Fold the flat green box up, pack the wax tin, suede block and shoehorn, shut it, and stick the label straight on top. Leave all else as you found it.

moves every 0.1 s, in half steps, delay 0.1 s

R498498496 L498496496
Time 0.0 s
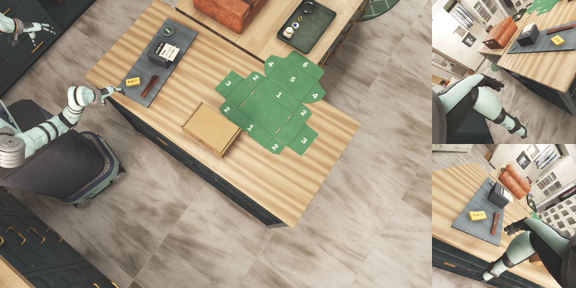C574 R372824399500600500578500562080t513490603i518589604m503590605e313838377 L292805467500600500422500438081t513510603i518411604m503410605e215780494

Re509504491
Re519510480
R501496497e525512473 L501498497
Re520508477
hold
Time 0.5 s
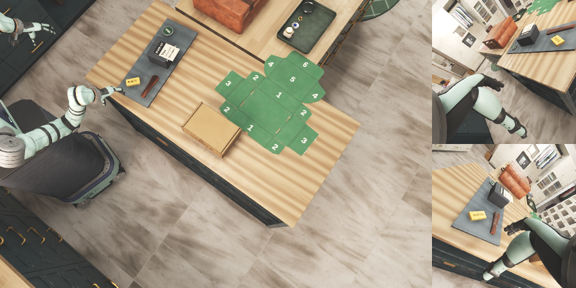C574 R372824399500600499579500562080t513490603i518589604m503590605e317840373 L292805467500600500422500438081t513510603i518411604m503410605e215780494

hold
hold
B500499500
B501497500
L500496496 B503493501
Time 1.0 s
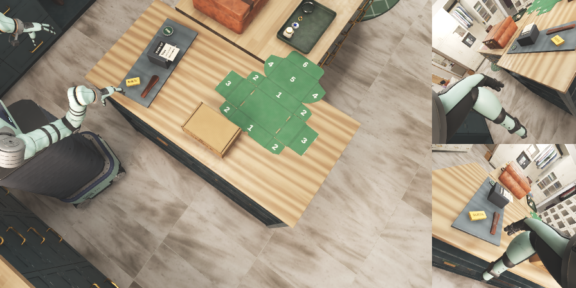C574 R373824398500600500578500562080t513490603i518589604m503590605e317840373 L292805467500600500422500438081t513510603i518411604m503410605e215780494

B504488502
B505484502
B506480503
B508476504
B509472504
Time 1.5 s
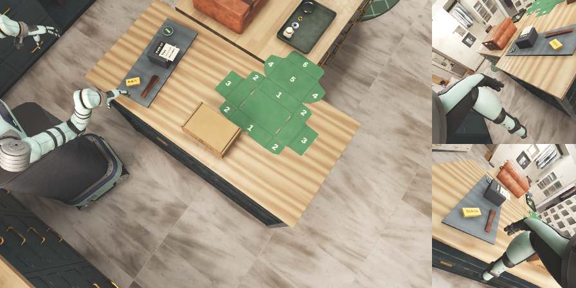C574 R380824395500600500578500563080t513490603i518589604m503590605e323840369 L299805462500600500422500437081t513510603i518411604m503410605e221780490

B510469504
B511465505
B512461505
B514458506
B515455506
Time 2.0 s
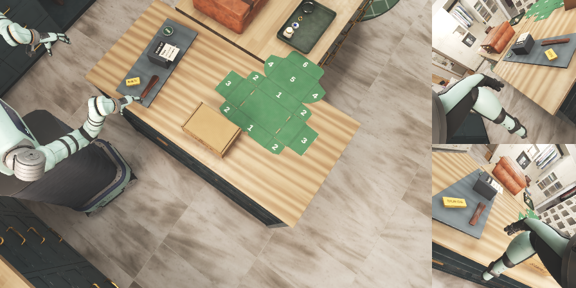C574 R398824385500600500577500564080t513490603i518589604m503590605e344840358 L316805451500600500424500435081t513510603i518411604m503410605e238780476

B516452507
B516449507
B517447507
B518444508
B519441509
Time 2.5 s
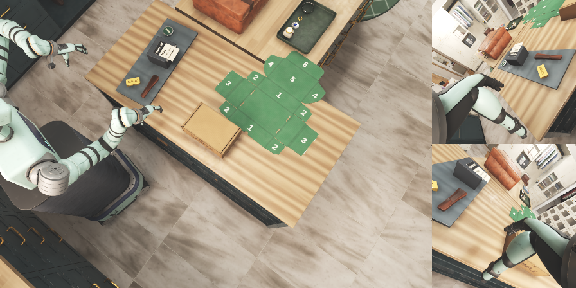C574 R423824373500600500575500566080t513490603i518589604m503590605e369840344 L339805436500600500425500433081t513510603i518411604m503410605e260780459

B520439509
B521437508
B521436508
B521435509
B522433510
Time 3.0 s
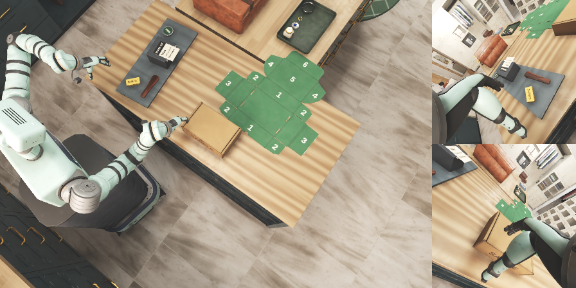C574 R451825360500600500573500569080t513490603i518589604m503590605e395840331 L365805421500600500428500431081t513510603i518411604m503410605e282780444

B523432510
B523431510
B523431510
B523430509
B523430509
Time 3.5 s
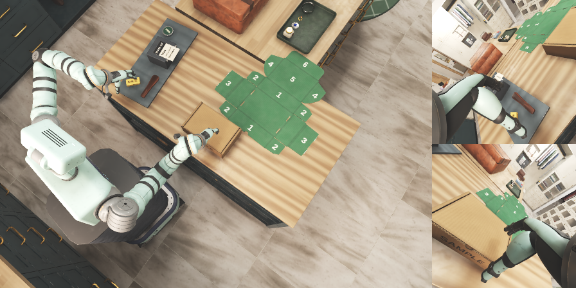C574 R489824345500600500570500572080t513490603i518589604m503590605e437840312 L400805402500600500430500428081t513510603i518411604m503410605e320780419

B522431510
B522431510
B522432509
B522433509
B522434510
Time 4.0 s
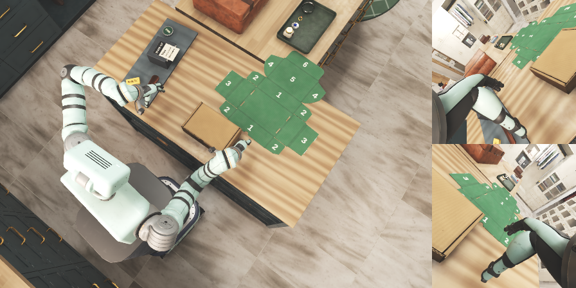C574 R520824333500600500567500574080t513490603i518589604m503590605e465840300 L429805388500600500433500426081t513510603i518411604m503410605e345780404

B521436509
B521437509
B520439509
B519441508
B518444507
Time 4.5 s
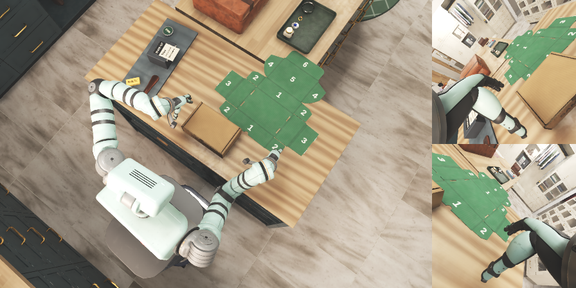C574 R552824323500600500564500576080t513490603i518589604m503590605e499840288 L460805374500600500436500423081t513510603i518411604m503410605e375780387

B518446508
B517449508
B516452507
B515454506
B513457506
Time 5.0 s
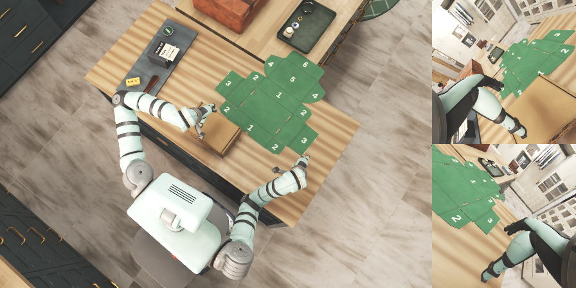C574 R581824315500600500562500578080t513490603i518589604m503590605e533840277 L487805363500600500438500421081t513510603i518411604m503410605e405780372

B512461505
B512465505
B511469505
B509472504
B507476503
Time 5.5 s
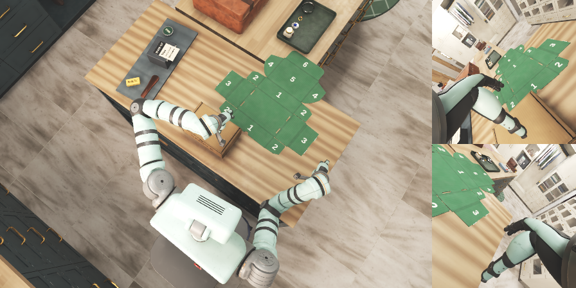C574 R597825310500600500561500579080t513490603i518589604m503590605e548840272 L503805357500600500439500420081t513510603i518411604m503410605e419780365

B506480503
B505484502
B504487502
B503492501
B502496500
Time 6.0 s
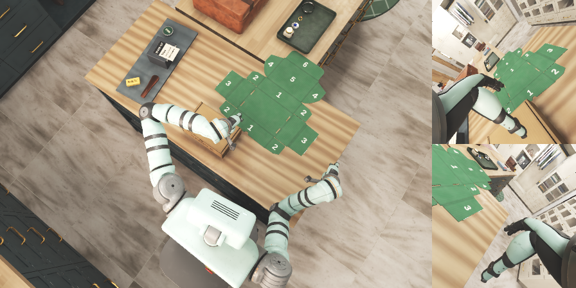C574 R606825308500600500560500580080t513490603i518589604m503590605e559840269 L511805353500600500440500420081t513510603i518411604m503410605e429780360

R496496500
hold
hold
hold
hold
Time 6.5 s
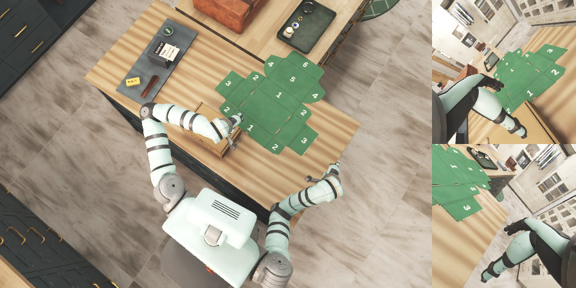C574 R606824308500600500560500580080t513490603i518589604m503590605e559840269 L511805354500600500440500420081t513510603i518411604m503410605e429780360

hold
R497496503500498500500
R484488532504488498500
R460476576508474498500
R430468616511458499500
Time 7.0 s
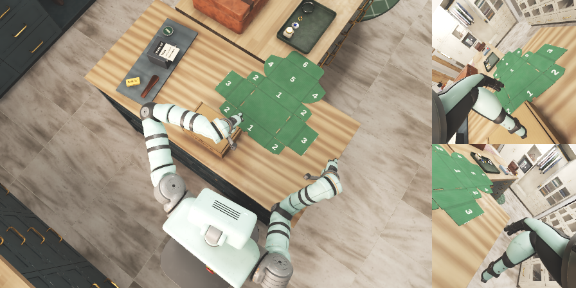C574 R604823314501600501555498584080t513490603i518589604m503590605e560840269 L511805354500600500440500420081t513510603i518411604m503410605e429780360

R396472644511448499500e526468519
R371486651506442499500e532462518
R359508644503444501500e535458519
R364536626502450504500e535456519
R389562603498462505500e533456515
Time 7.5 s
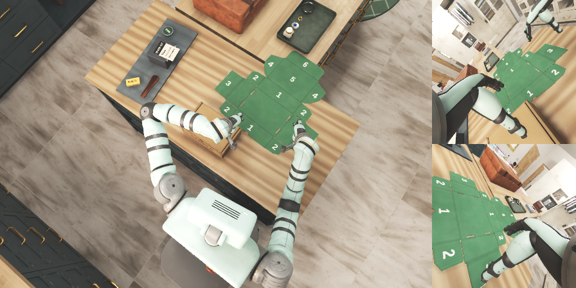C574 R572821354499600504508496600080t513490603i518589604m503590605e566830275 L511805354500600500440500420081t513510603i518411604m503410605e429780360

R428576579497476503500e530456513
R467578559498486501500e526460508
R498568543502494499500e521466508
R515552528504500498500e515476504
R517530514e510486502
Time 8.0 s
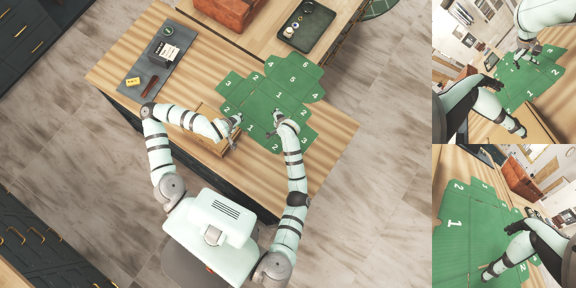C574 R559841372499600501492499600080t513490603i518589604m503590605e574818279 L511805354500600500440500420081t513510603i518411604m503410605e429780360

R511510504502500499500e505492502
hold
hold
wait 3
R499494494
hold
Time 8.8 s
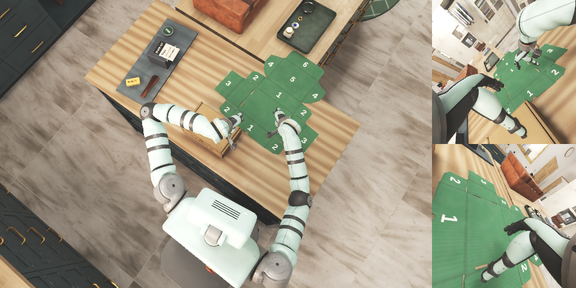C574 R561844374500600502492498600080t513490603i518589604m503590605e575816279 L511805354500600500440500420081t513510603i518411604m503410605e429780360

hold
hold
L501498497
L504502498497504503500
L510508502493512508500e508506503
L516516510486520513500e508502503
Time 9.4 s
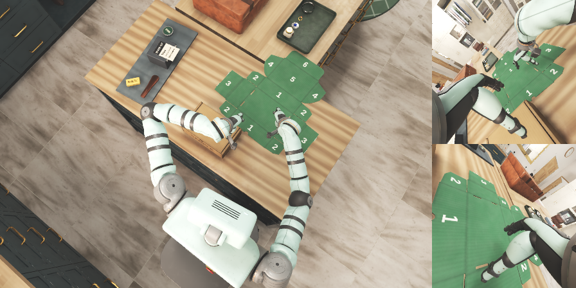C574 R561844374500600502492498600080t513490603i518589604m503590605e575817279 L512806354497600497437496423081t513510603i518411604m503410605e430781361

L523524516482526515500e513508505
L529528520479534512500e518512505
L532532527477540508500e518514505
L535536539479542503500e522514505
L538538549482542495500e522514505
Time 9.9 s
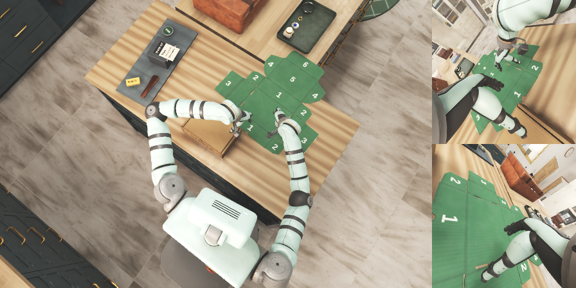C574 R561844374500600502492498600080t513490603i518589604m503590605e575817279 L520816362483597480416475451081t513510603i518411604m503410605e435783362

L539540561490542487500e524512504
L537542571498538481500e524514504
R500496496 L531540578505532478500e521514503
L524540581512528479500e523512503
L518534582518522481500e523510503
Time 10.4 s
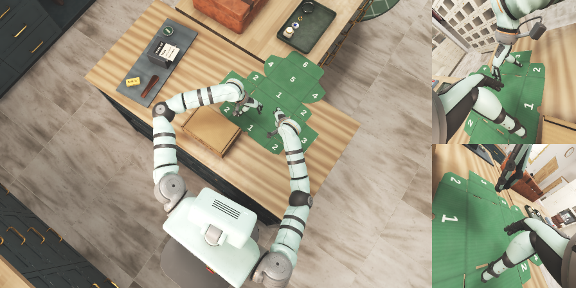C574 R561844374500600502492498600080t513490603i518589604m503590605e575817279 L529828383491598483402488483081t513510603i518411604m503410605e441786363

L511530576520516482500e519510502
L505524564520510486500e513510500
L500514548518506492500e511506499
L500508529513504494500e509504500
L501502511507502497500
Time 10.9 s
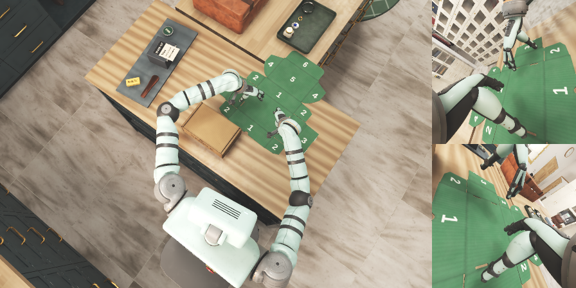C574 R561844374500600502492498600080t513490603i518589604m503590605e576817279 L531834399501600498400501492081t513510603i518411604m503410605e444787363

L500496500
hold
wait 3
L500496496
L499494494
hold
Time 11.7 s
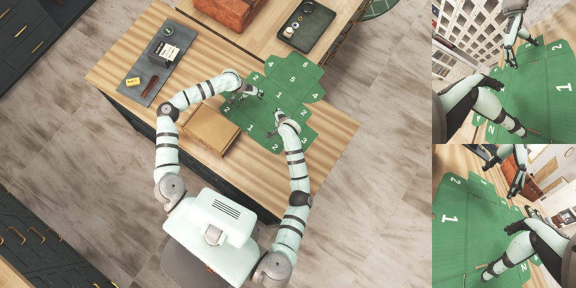C574 R561844374500600501492498600080t513490603i518589604m503590605e576817279 L531834400502600500400502493081t513510603i518411604m503410605e444787363

L499494494
hold
hold
R499522498t500502501i500498501m500498500 L501532497t500498501i500502501m500502500
R497546499t500505501i500495501m500495500 L503566497t500495501i500505501m500505500
